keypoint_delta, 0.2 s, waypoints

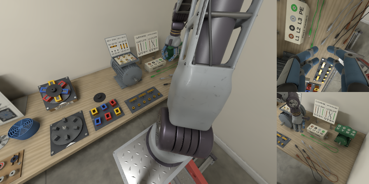R 218 361 616, -1 100 -1, 80 0 -60, 22, tips 18 -19 146, 18 19 147, -18 19 147, -18 -19 147. Base. Camera 559, 0 78 63, 100 0 0

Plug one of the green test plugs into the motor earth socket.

R501520499503500497496500502i500500500m500500500r500500500 B500500500
